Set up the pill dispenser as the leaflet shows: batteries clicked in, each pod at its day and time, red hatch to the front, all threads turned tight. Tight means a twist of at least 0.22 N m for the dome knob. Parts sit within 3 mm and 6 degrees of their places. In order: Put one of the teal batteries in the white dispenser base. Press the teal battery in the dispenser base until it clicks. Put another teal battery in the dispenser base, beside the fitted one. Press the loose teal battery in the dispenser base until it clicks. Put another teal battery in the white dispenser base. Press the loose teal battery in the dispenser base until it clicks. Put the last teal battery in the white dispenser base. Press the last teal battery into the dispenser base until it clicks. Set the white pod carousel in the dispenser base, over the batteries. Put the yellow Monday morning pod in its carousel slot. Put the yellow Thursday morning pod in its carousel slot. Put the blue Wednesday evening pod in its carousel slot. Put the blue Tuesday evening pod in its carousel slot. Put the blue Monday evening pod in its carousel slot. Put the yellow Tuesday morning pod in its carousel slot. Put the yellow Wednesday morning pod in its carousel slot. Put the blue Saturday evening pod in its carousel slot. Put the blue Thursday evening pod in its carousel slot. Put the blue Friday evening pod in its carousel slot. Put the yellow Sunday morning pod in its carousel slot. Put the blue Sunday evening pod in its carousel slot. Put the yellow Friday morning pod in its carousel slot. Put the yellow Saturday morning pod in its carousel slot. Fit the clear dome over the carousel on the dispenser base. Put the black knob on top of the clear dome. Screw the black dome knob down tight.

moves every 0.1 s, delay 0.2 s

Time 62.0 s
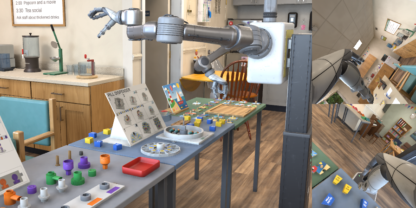C511 R597607826500600500596500471014t515529634i517572635m507547580r489544571e636521867 L429507735424557531531573439104t509510633i525388635m506387635r489387631e513506624

L587607484475534483500e510502485
L587602467474530480500e510499485
L583595453472525479500e509499487
L576580447473521480500e507500490
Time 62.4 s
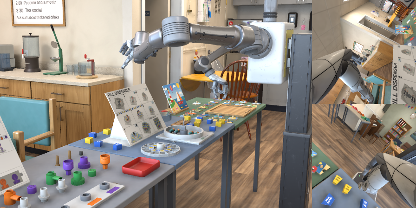C511 R597607826500600500596500471014t515529634i517572635m507547580r489544571e636521867 L464550738453577542498547412104t509510633i525388635m506387635r489387631e518507615

L566564446476517481500e506500491
L555548449479514484500e504499495
L543534458483510487500e502500498
L530522469487507491500e501501498
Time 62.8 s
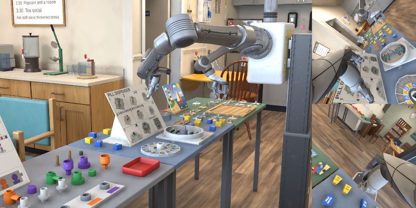C511 R597607826500600500596500471014t515529634i517572635m507547580r489544571e636521867 L497586716485597518477515404104t509510633i525388635m506387635r489387631e523507609

L517512482492504495500
L507504493
R501499500
hold
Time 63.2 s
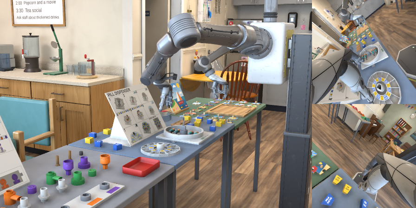C511 R597607826500600500596500471014t515529634i517572635m507547580r489544571e636521867 L511597702499600501468501405104t509510633i525388635m506387635r489387631e524506607

L502499500500500499500
Lt500498501i500502501m500502500r500502500
L500500500t501495501i500505501m500506500r500506500
L499503501t501492500i500509500m500509500r500509500
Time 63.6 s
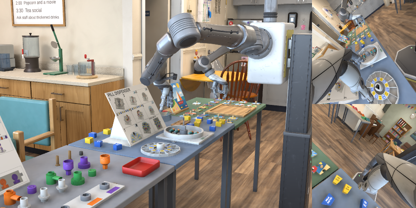C511 R597607826500600500596500471014t515529634i517572635m507547580r489544571e636521867 L511597701500600500468500405104t509510633i525388635m506387635r489387631e524506607

L497513502t502490500i500508499m500510500r500510500
L495524502t502490500i500505499m500511500r500510500
L494535503t502490500i500505499m500511500r500511500
L494543503499500500500t502489500i500508500m500511500r500511500
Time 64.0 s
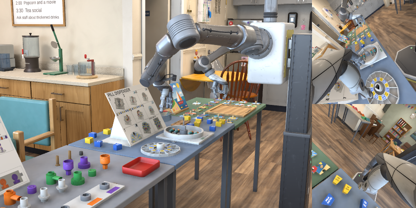C511 R597607826500600500596500471014t515529634i517572635m507547580r489544571e636521867 L510599702500600500468500405088t510501634i525398636m506396635r489396631e523508608

L495547503t502490500i500510500m500510500r500510500
L495548503t501496500i500510500m500505500r500505500
L495545503t501496500i500505500m500504500r500503500
L495539503t500501500i501500500m500501500
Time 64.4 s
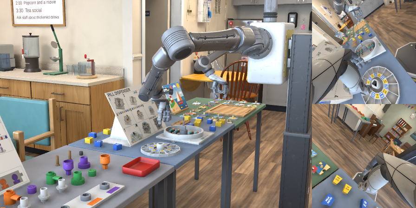C511 R597607826500600500596500471014t515529634i517572635m507547580r489544571e636521867 L507617703501600499467500405065t512489634i525406635m506410635r489409631e519520614

L497528502t500491500i500504500m500504500
L499518500t500499500i500502500m500501500r500501500
L500508499t500493500i499505500m500502500
L501502500t500503500i500499500m500499500
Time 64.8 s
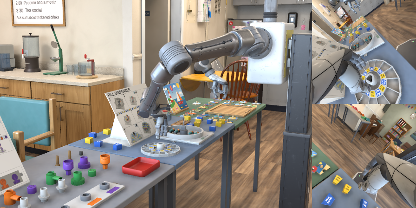C511 R597607826500600500596500471014t515529634i517572635m507547580r489544571e636521867 L505634705501600499467500405057t513486634i525411636m506413635r489412631e517532618

Li500499500
L501499500
Lm500499500
hold
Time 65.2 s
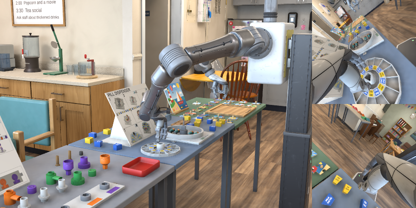C511 R597607826500600500596500471014t515529634i517572635m507547580r489544571e636521867 L505636705501600499468500405055t513484634i525413635m506414635r489413631e517534619

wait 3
L500505500501500500500t500498500i500502500m500502500r500502500
L500512500t501494500i500506500m500506500r500506500
L501515499t501491500i500509500m500509500r500509500
L500514499500500501500t502489500i500510500m500511500r500510500
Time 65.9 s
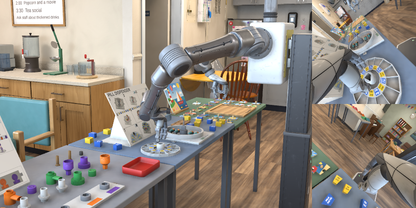C511 R597607826500600500596500471014t515529634i517572635m507547580r489544571e636521867 L505638705501600500467500405054t513484634i525414635m506414635r489414631e518537619

L501511500t502490500i500511500m500511500r500511500
L501506500t500498500i500502500m500501500r500506500
L501503499t500491498i500505499m500501499r500504500
Lt501482495i499508497m500503498
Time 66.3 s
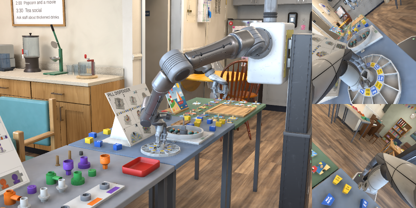C511 R597607826500600500596500471014t515529634i517572635m507547580r489544571e636521867 L505643705500600500467500405034t514475634i525425636m506425636r489424631e518540620

Lt502479494i499511497m500506498
Lt501481495
Lt501487497i499509498r500502500
L501498500t500487497
L501492501t500487497
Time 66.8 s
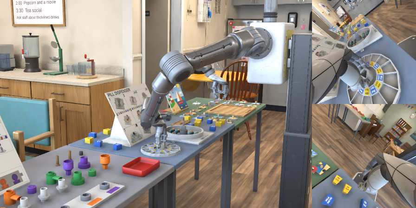C511 R597607826500600500596500471014t515529634i517572635m507547580r489544571e636521867 L504644705500600500467500405031t515472633i525425635m506425635r489428631e518541620

L503484503500501500500t501487497
L508471514500506500500t501487497
L515461528500511500500t500486497
L522453544500517500500t501484496i499511498m500506499
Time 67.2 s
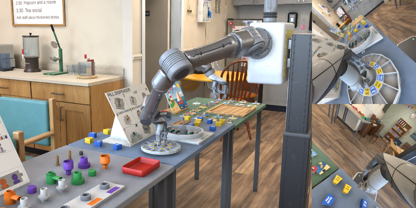C511 R597607826500600500596500471014t515529634i517572635m507547580r489544571e636521867 L506638707500600500464500407031t515472634i525425635m506425635r489430631e517536620

L528451554500521499500t501482495i499512497m500507498
L531453558500523499500t501479494i498513497
L532459559500523500500t501479494m500507498
L531470559500523500500t501478494i498514497m500509498r500502500
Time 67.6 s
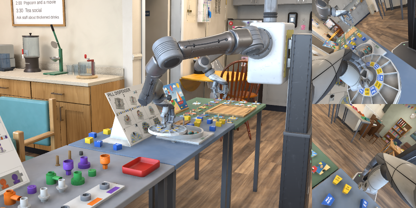C511 R597607826500600500596500471014t515529634i517572635m507547580r489544571e636521867 L516619728500600500439500420031t515472634i525426635m506425635r489430631e508526636

L531480558500523500500t501479494
L531490557500523499500t501479494i499514496r500501500
L530497555500522499500t501478494
L525505546501518500500t501478494m500508497
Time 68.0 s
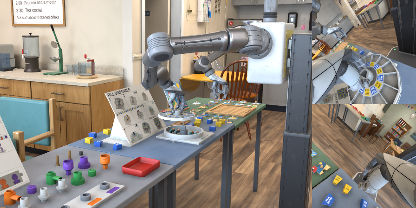C511 R597607826500600500596500471014t515529634i517572635m507547580r489544571e636521867 L528610749500600500419500442031t515472634i525426636m506425636r489432631e503524657

L519513533501513501500t501478494
L511524517501508500500t501478494
L504530505t501478494
L500528498t501478494
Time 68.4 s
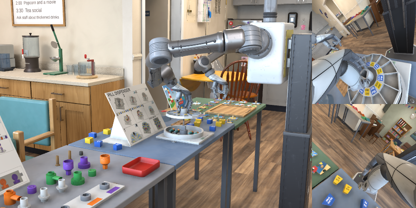C511 R597607827500600500596500471014t515529634i517572635m507547580r489544571e636520867 L538616768501600500407501464031t515473634i525426635m507426636r489432631e505532685

L500521498t502478494
L501511499t502478494
L501502499500500501500t502478494
Lt502478494
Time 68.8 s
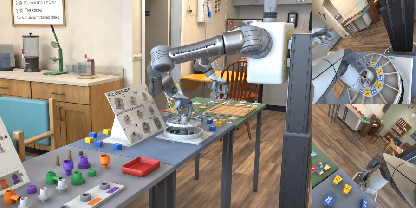C511 R597607826500600500596500471014t515529634i517572635m507547580r489544571e636520867 L538626768501600500407501464031t515473634i525426635m507426636r489432631e507538686

Lt502478494
Lt502478494
Lt502478494
Lt502478494
